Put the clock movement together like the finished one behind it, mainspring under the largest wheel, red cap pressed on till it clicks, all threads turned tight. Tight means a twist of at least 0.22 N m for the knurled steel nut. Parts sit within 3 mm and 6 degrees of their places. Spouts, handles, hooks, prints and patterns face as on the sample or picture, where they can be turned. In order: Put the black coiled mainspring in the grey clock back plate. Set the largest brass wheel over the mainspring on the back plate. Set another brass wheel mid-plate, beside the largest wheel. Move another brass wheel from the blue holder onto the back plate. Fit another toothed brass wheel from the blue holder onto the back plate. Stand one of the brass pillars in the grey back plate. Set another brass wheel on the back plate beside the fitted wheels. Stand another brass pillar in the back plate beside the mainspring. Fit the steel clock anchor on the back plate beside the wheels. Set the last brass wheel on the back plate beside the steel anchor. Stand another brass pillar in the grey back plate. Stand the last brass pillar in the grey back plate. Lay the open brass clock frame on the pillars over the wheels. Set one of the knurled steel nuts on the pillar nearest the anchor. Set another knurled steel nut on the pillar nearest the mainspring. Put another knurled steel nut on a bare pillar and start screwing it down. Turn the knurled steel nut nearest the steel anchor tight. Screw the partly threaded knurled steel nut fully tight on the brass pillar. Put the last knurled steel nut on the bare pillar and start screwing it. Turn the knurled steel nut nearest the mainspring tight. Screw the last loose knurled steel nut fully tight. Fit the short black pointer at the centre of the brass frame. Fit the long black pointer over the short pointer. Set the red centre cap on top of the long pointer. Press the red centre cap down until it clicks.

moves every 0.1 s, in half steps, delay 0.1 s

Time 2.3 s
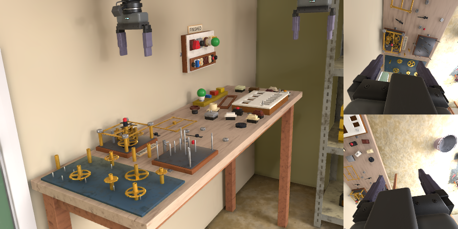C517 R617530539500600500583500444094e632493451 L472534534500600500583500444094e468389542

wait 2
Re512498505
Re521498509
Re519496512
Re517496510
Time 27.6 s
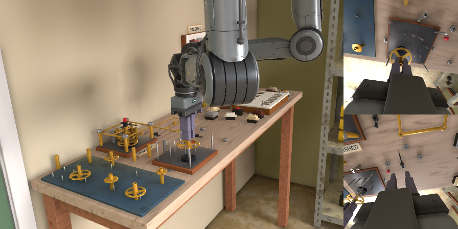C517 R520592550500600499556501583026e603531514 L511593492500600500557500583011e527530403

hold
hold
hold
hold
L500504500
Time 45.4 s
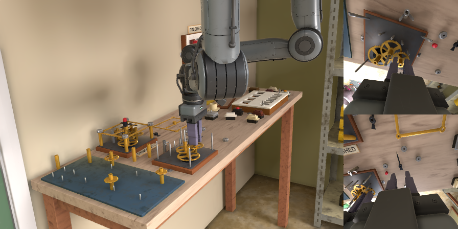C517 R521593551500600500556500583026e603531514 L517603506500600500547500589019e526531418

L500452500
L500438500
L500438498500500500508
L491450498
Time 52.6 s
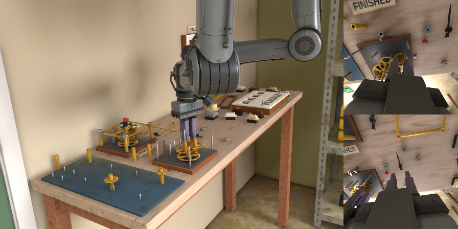C517 R521593551500600500556500583026e603531514 L512603512500600500581500558019e523531425

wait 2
L500482500
L496462499
L480460495
L461466491500500500510
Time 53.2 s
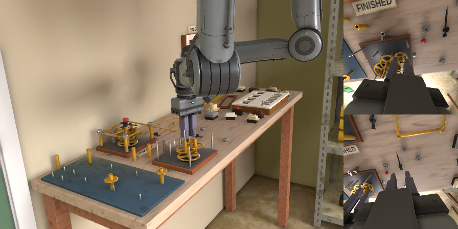C517 R521593551500600500556500583026e603531514 L511597512500600500581500558019e524531423

L437476487
L418488483
L407498482
L405504480
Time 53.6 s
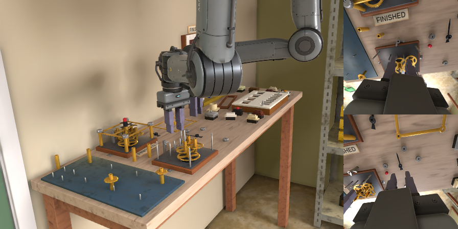C517 R521593551500600500556500583026e603531514 L499593510500600500581500558029e523531423

L406510480
L413516480
L422518484
L437518487
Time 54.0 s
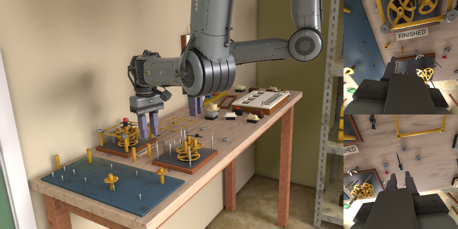C517 R520593551500600500556500583026e603531514 L476596505500600500581500558029e518530427

L456518490
L474518494
L487510499
L496502499
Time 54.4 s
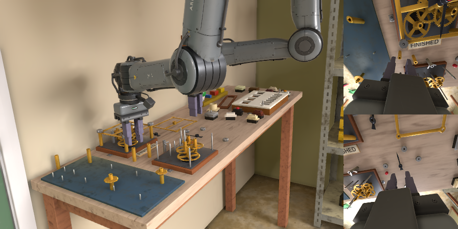C517 R521593551500600500556500583026e603531514 L468599503500600500581500558029e515530428

hold
hold
hold
hold
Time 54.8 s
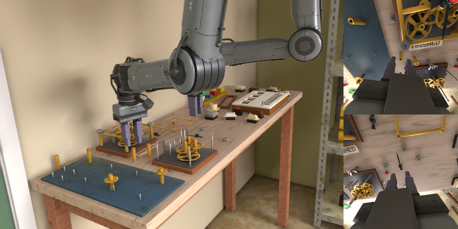C517 R521593551500600500556500583026e603531514 L467600503500600500581500558029e515530428

L500514500
L500528500
L500526500
L500520500
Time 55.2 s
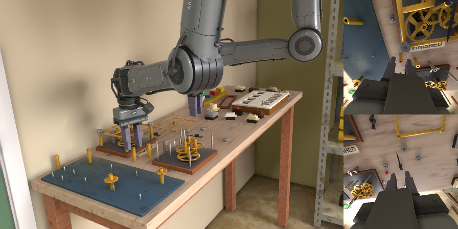C517 R521593551500600500556500583026e603531514 L467604503500600500581500558029e514529428

L500516502
L500512502500500500471
L500508500
hold
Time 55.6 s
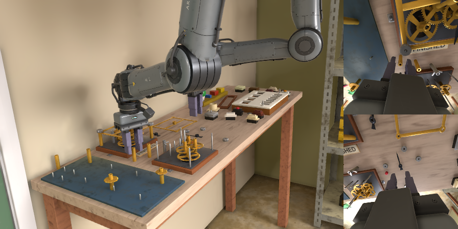C517 R521593551500600500556500583026e603531514 L467607503500600500581500558029e513529429

hold
L500500500
hold
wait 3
L502480500
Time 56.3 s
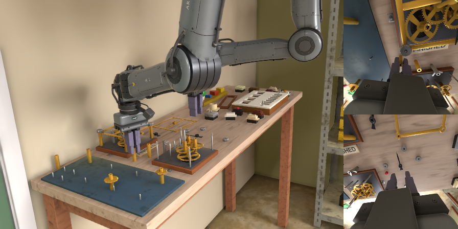C517 R521593551500600500556500583026e603531514 L467607503500600500581500558011e513529429

L506458499
L517442494
L532432488
L549434480
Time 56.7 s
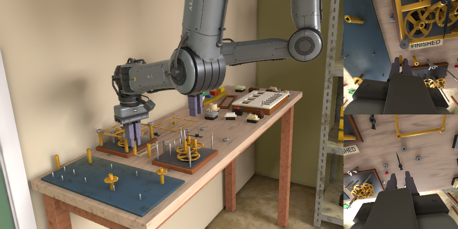C517 R520593551500600500556500583026e603531514 L469599503500600500581500558011e516530427

L558446477
L560462477
L553476481
L539492484
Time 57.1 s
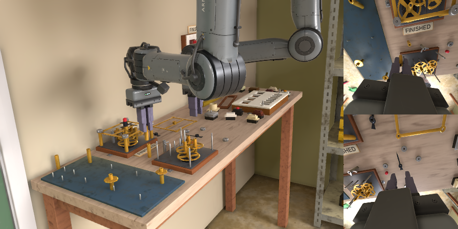C517 R521593551500600500556500583026e603531514 L482586498499600500581500558011e526531418

L524504490
L513504495
hold
hold
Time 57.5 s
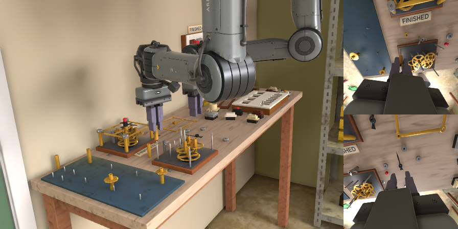C517 R521593551500600500556500583026e603531514 L487586496500600500581500558011e527531415

hold
hold
L498506500
L498510500
L498512500
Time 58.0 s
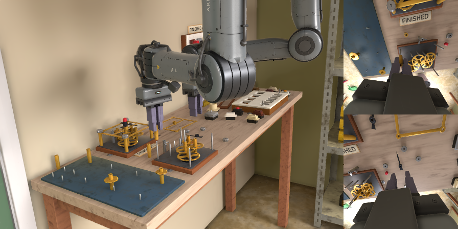C517 R521593551500600500556500583026e603531514 L487587496500600500581500558011e527531415

L500516500
L500526500
L500534500
L500536500
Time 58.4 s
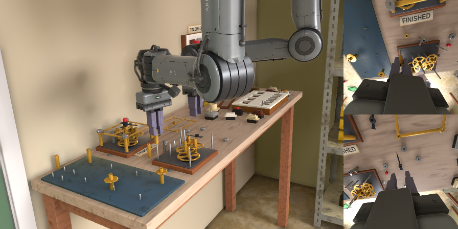C517 R521593551500600500556500583026e603531514 L487591496500600500581500558011e526531415

L500536500
L500538500
L500536500
L500526500
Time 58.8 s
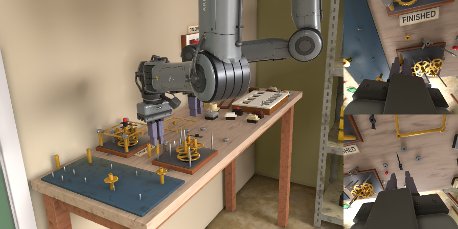C517 R521593551500600500556500583026e603531514 L487599496500600500581500558011e525531415

L500514500502500500510
L500506500502500500509
hold
hold
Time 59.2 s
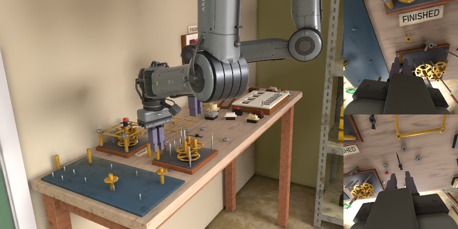C517 R521593551500600500556500583026e603531514 L487603496500600500581500558017e524531415

hold
hold
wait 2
L500480500
L500460500
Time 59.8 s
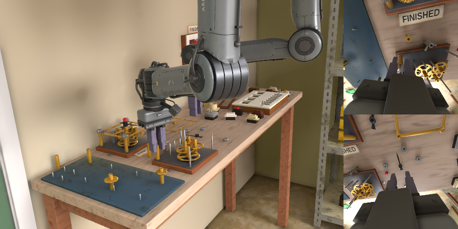C517 R521593551500600500556500583026e603531514 L487601496500600500581500558020e525531415

L497458497500498500500
L493466489498496500507
L481474472498492500500
L466480453500486500500
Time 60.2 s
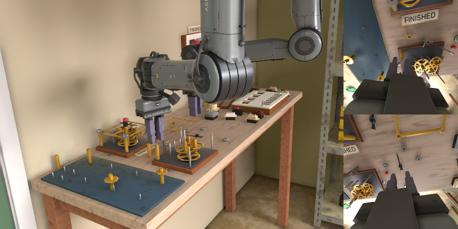C517 R521593551500600500556500583026e603531514 L486594494500600500580500560020e526531414

L453488435500480500500
L446492425500478500500
L442496422500476500500
L442500422500476500500
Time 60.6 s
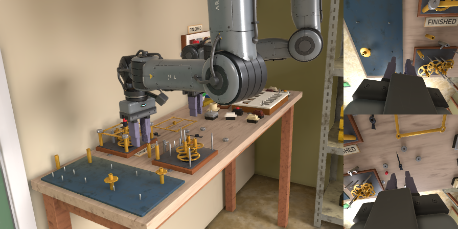C517 R521593551500600500556500583026e603531514 L473591477500600500568500573027e533531409

L442506422500476500500
L446512423498476500500
L453518433498480500500
L460522448500484500500
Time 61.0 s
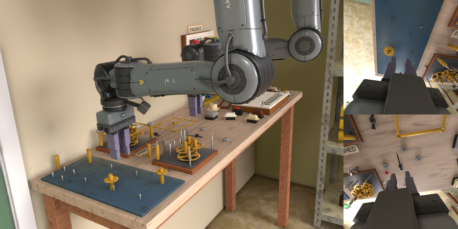C517 R521593551500600500556500583026e603531514 L463593462500600500556500583027e535530410

L473524467500490500500
L487524482
L494514493499498502500
L500506498
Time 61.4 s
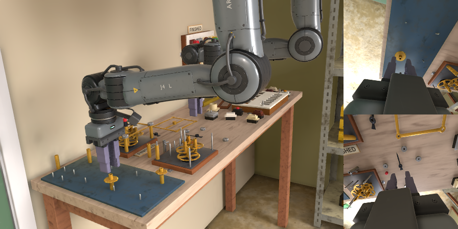C517 R521593551500600500556500583026e603531514 L458598456500600500550500586027e534531410

hold
hold
hold
hold
L500512500
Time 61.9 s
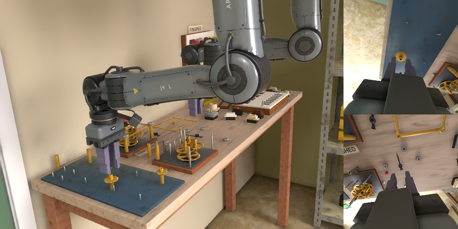C517 R521593551500600500556500583026e603531514 L458598456500600500550500587027e534530410

L500526500
L500526500
L500520500500500500473
L500514500
